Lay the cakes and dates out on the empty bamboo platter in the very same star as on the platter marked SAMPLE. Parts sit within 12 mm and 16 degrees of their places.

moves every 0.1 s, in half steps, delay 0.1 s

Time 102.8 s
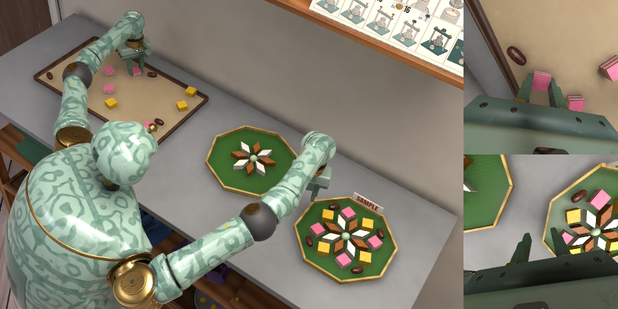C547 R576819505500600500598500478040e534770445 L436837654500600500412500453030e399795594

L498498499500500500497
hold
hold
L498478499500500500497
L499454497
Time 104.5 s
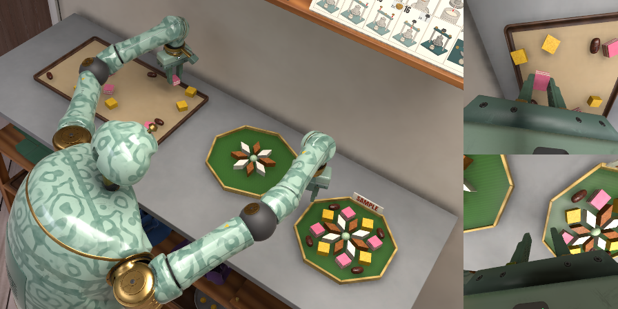C547 R576819505500600500598500478040e534770445 L479820621500600500421500438026e418788594

L597498420500488500500
L597498420498488499500
L597498420499490497500
L600496420501488498500
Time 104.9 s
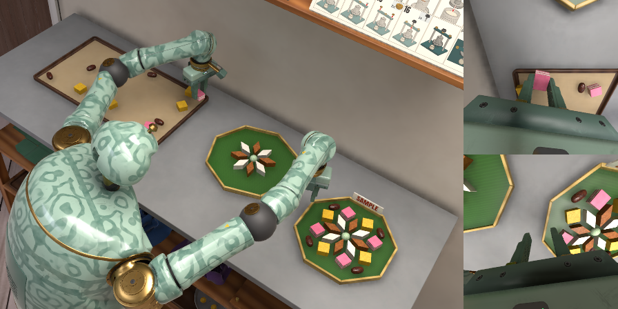C547 R576819505500600500598500478040e534770445 L498820606500600500427500432026e431787592

L597496420501488498500
L597498420501488498500
L597498420500488500500
L595496424501490498500
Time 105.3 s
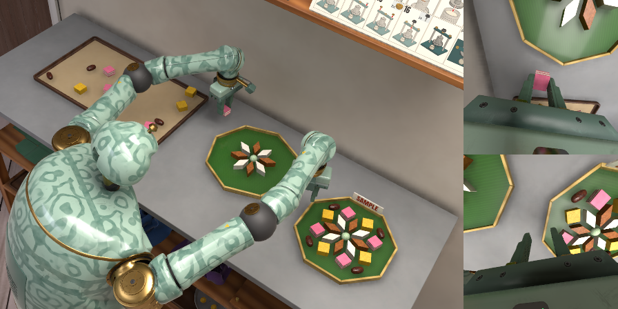C547 R576819505500600500598500478040e534770445 L520820588500600500433500426026e450784583

L578498435501492498500
L558498451501492498500
L531498476
hold
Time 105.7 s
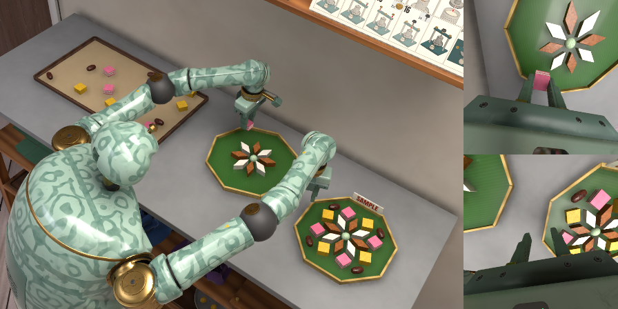C547 R576819505500600500598500478040e534770445 L537820574499600500439500421026e467781570

hold
hold
hold
L500524504
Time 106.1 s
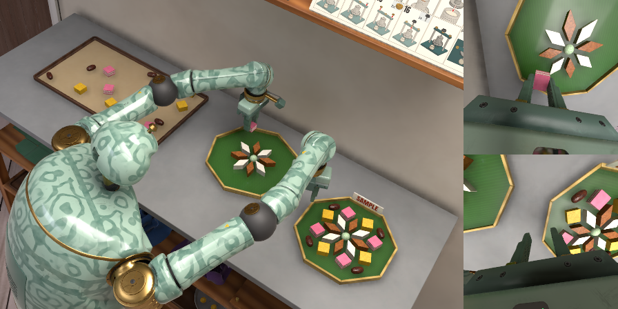C547 R576819505500600500598500478040e534770445 L538820573500600500439500421026e468781568

L502550508498502499500
L501564507
L499560502500500500500
L498544499
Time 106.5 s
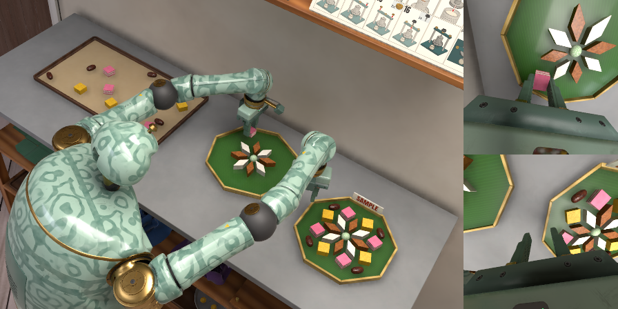C547 R576819505500600500598500478040e534770445 L539829575500600499438500421026e468787570

L498528499
L498516499
L498508499500500500508
hold
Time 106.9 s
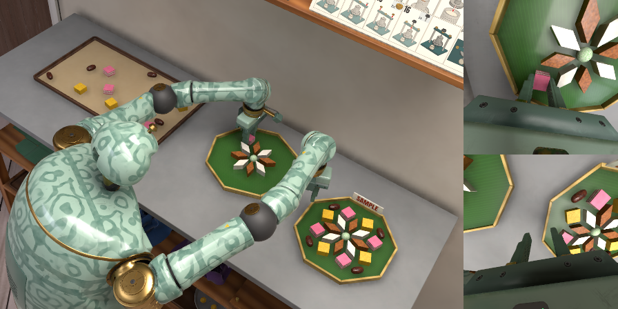C547 R576819505500600500598500478040e534770445 L539837575500600500439500421026e467792571

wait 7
L498498499
hold
hold
L498476499
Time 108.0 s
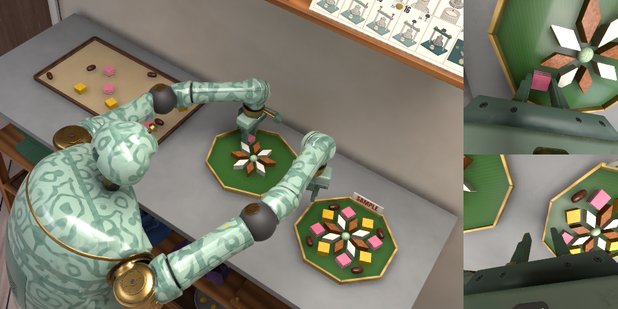C547 R576819505500600500598500478040e534770445 L539837575500600500439500421034e467792571

L498454499
L497438494
L494434481500502500506
L487444448500508500500
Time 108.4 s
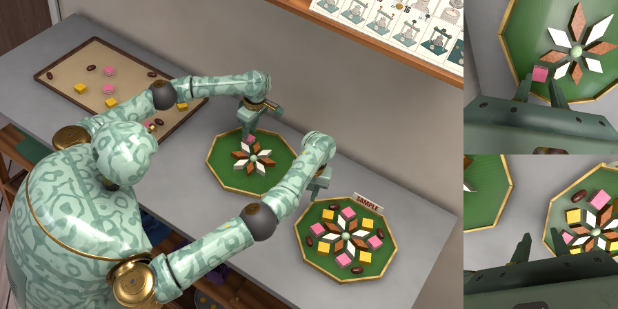C547 R576819505500600500598500478040e534770445 L538827574500600500438500421034e467787570

L481462417500512500500
L479482412500512500500
L482494424499510502500
L488500455499506502500
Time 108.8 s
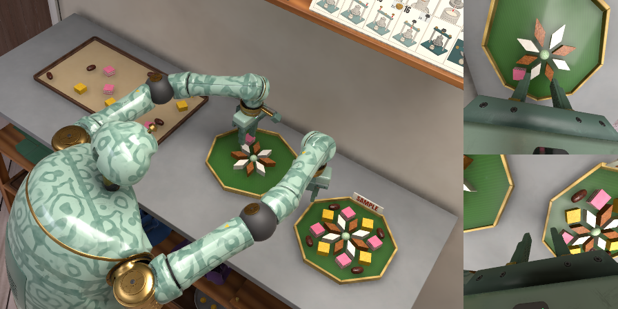C547 R576819505500600500598500478040e534770445 L535820557501600500432501426040e466782571

L495500484
hold
hold
B500501502
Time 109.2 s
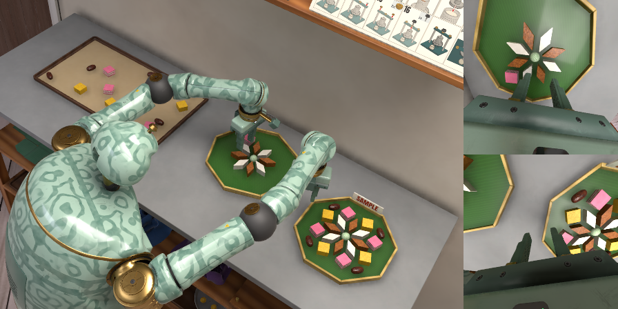C547 R576819505500600500598500478040e534770445 L534820554500600500431500427040e466782571

B499505511
B498510525
B497515538
L496498502 B496519548
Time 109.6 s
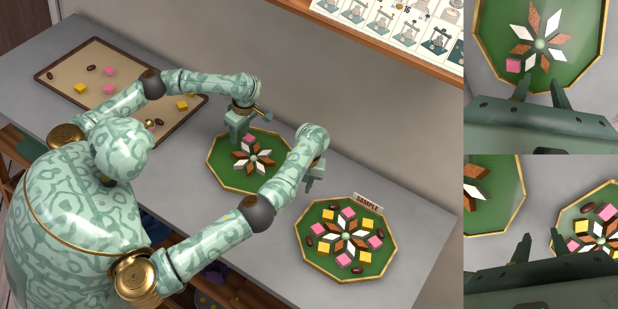C547 R571819516500600500599500483040e533770452 L526820563500600500435500424040e460782575

B495523558
B495526566
B494528572
B493529575
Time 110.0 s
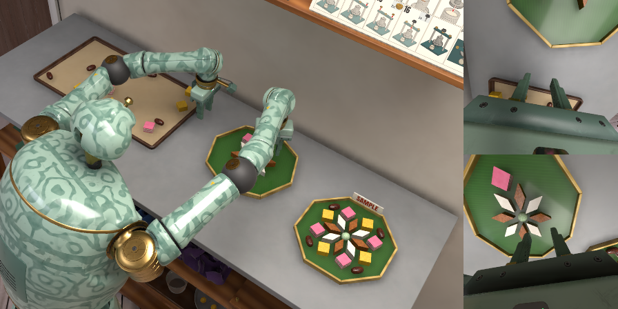C547 R548819553500600500600500502040e523770480 L496820590500600500450500413040e430782589

B494530574
B494529573
B494527569
R500498497 B495525563
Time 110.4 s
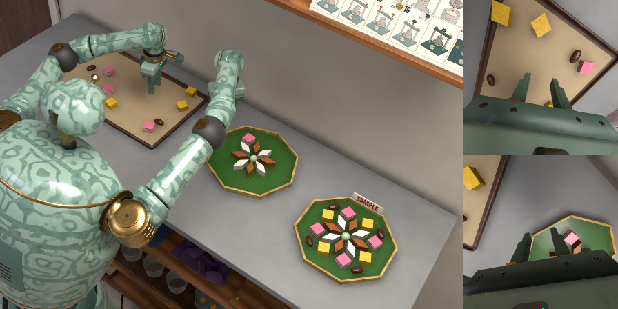C547 R511819591500600500597500524040e504770515 L452821616500600499471500404040e389782601

B496521554
B496517544
B497513531
B499508518
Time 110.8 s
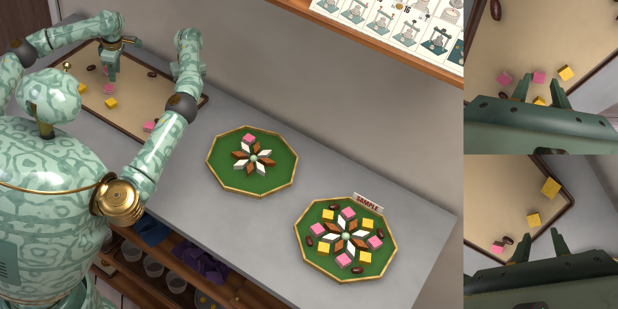C547 R482819611500600500592500538040e484770537 L420821627501600500485500401040e357782602

hold
hold
hold
hold
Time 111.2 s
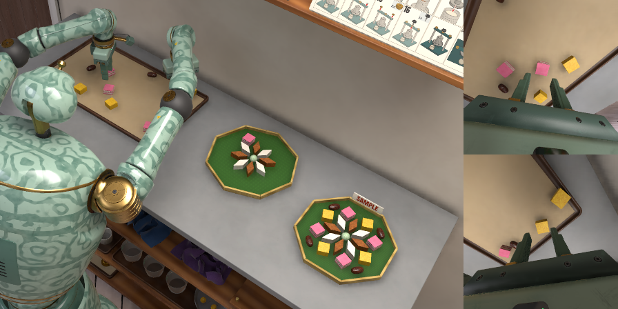C547 R479819614500600500592500540040e480770541 L416820629500600500487500401040e350782602

hold
hold
R504530494 L503530496
R506560490 L504560494500498500500
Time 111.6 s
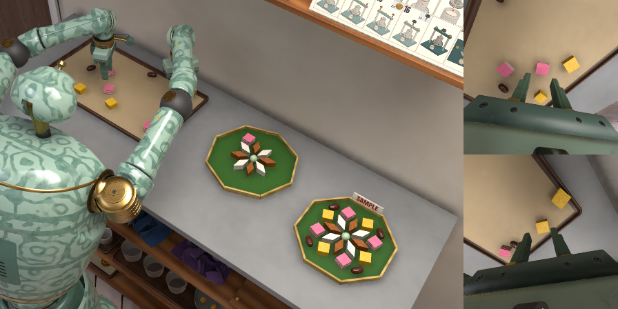C547 R479820614500600500592500540040e480770541 L416821629500600500487500401040e350782602

R507558492 L505560496
R504536494 L503536496
R499514494 L500514496
hold
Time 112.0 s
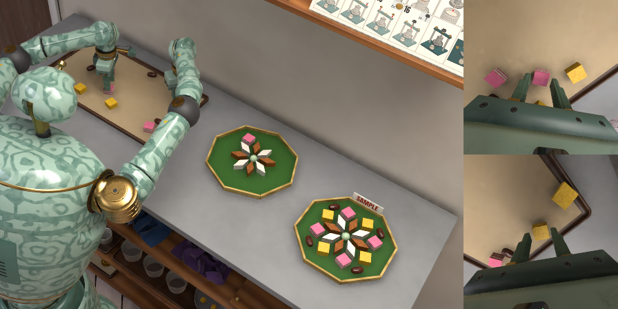C547 R480831612500600500592500540040e486775540 L417832628500600500488500401040e350789603

L499500498
hold
hold
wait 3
R498500501 L497498499
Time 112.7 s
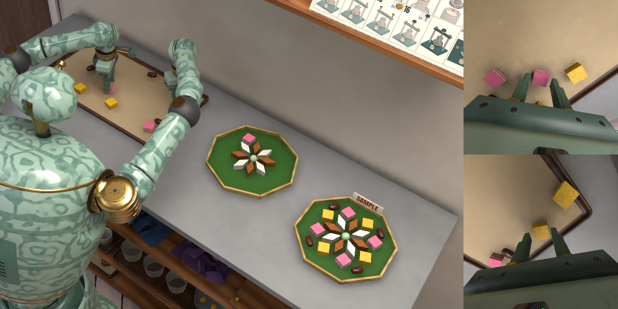C547 R480831612500600500592500540040e486775540 L417832628500600500488500401040e350789603

hold
hold
hold
R499510498 L499512498503498501500
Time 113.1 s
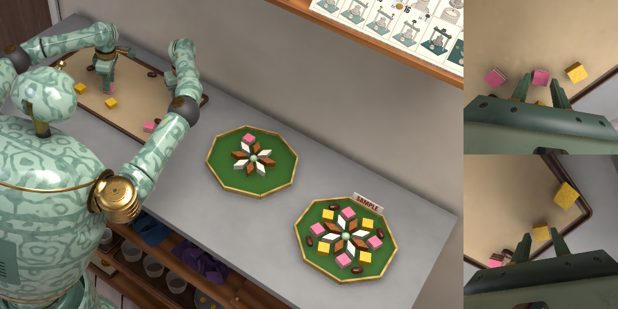C547 R480831613500600500592500540040e485775540 L416832628500600500488500401040e350789603

R499522498 L500524500
R499524498 L500524500
R499516498 L500514500
L499506498
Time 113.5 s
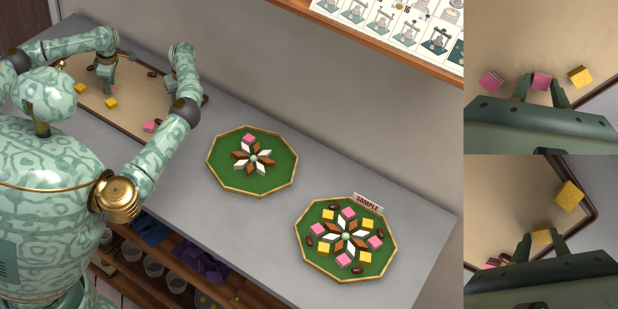C547 R480835612500600500592500540040e486777540 L417837628500600501489501401040e350791603

L499502498
hold
R500500500500500500497 L499498498500500500497
hold
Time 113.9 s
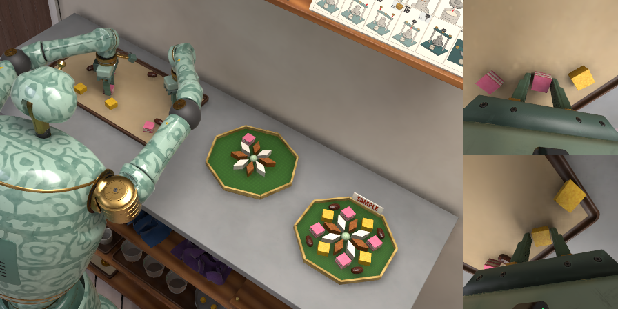C547 R480836612500600500592500540039e486778540 L416838628500600501489501401039e349792603

R499500498500502500497 L499498498500500500497
hold
R499498498500500500497 L500500500500500500497
hold
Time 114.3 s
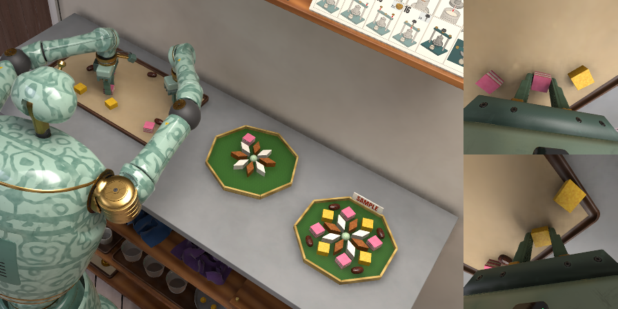C547 R480836612500600500592500539031e486778540 L416837628500600501489501401032e349792603

R499498498500500500497 L499500498500500500497
hold
hold
R500498500500500500497 L499498498500500500497
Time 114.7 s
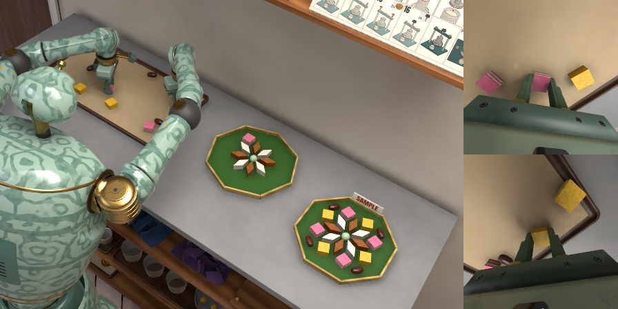C547 R480836612500600500592500539029e486778540 L416838628500600501489500401029e349792603

hold
hold
R499498498500500500497 L500498500500500500497
hold
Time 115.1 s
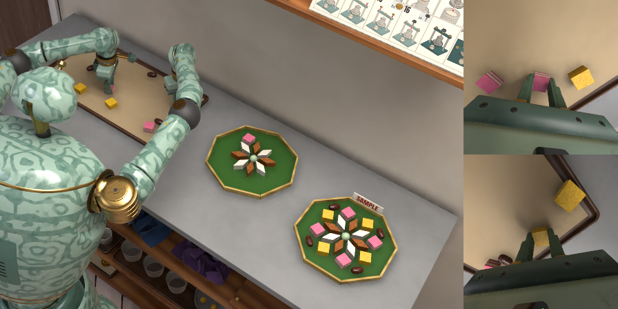C547 R480836612500600500592500539027e486778540 L416837628500600500489500401027e350792603

hold
R499478498 L499478498
R501454497 L499454498
R504436494 L497438499500500500497
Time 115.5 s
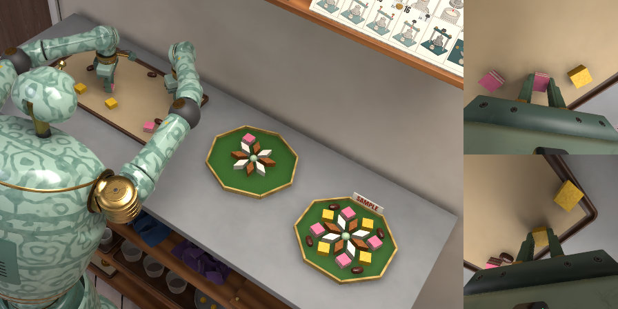C547 R480833612500600500592500539026e486777540 L417835628500600500489500401026e350791603

R513434485500502500500 L494434505
R535444463500506500500 L481444520500498500500
R556460437500510500500 L468458535500496500500
R575478420500514500500 L460476546500494500500
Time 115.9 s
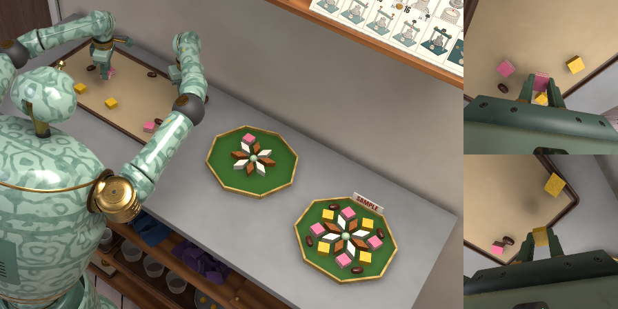C547 R485820607500600500593500537026e489769536 L414822631500600500490500400025e350783603

R585492408498516501500 L454492553500494500500
R588500402498516501500 L451498555500494500500
R590500401498518501500 L449498556503494501500
R590498401498518501500 L449498556503494501500
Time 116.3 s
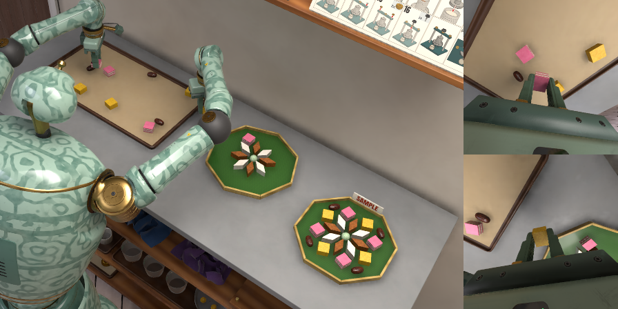C547 R506819585500600500597500524026e511766512 L402820645500600500495500400025e346782603

R586500406498516501500 L452498552500494500500
R573502421498514501500 L461498543500496500500
R554500441499510498500 L471498532502496499500
R530498466499506498500 L484500519
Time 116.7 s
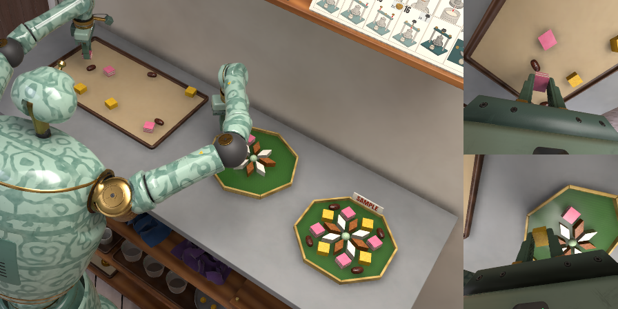C547 R522819568500600501599500514026e519767495 L394820654500600500499500400025e346782603

hold
R501500497 L498498501501500502500
hold
hold
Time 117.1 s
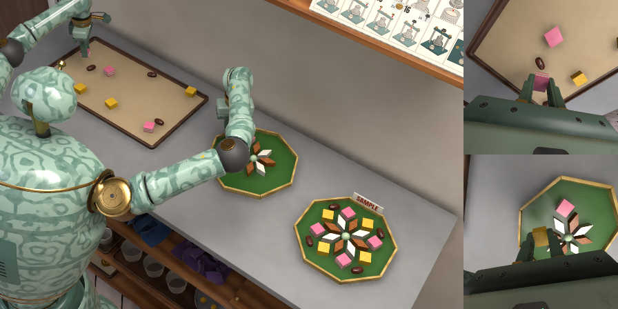C547 R523819567500600500599500513026e519767494 L393820655500600500499500400025e346782603

hold
hold
R504522503
R508546503
R507558501
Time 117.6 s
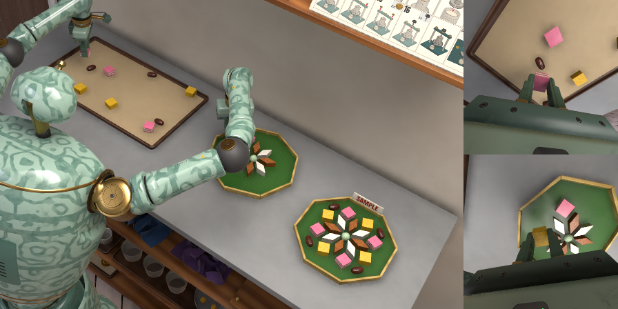C547 R523821567500600500599500513026e519768495 L393820655500600500499500400025e346782603

R502558499500500500500
R497544499
R497530499
R499516498
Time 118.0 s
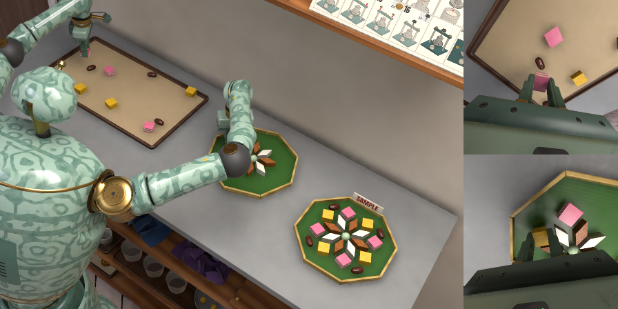C547 R524833568500600500599500513026e521773495 L393820655499600500499500400025e346782603

R499508498500500500509
R499502498
hold
hold
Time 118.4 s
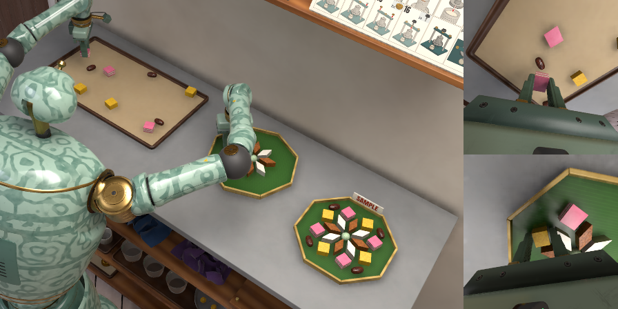C547 R524836568500600500599500513035e521775495 L393820655500600500499500400025e346782603

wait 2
R500476500
R498454501
R492438502 L499498498
R484434503500502500505
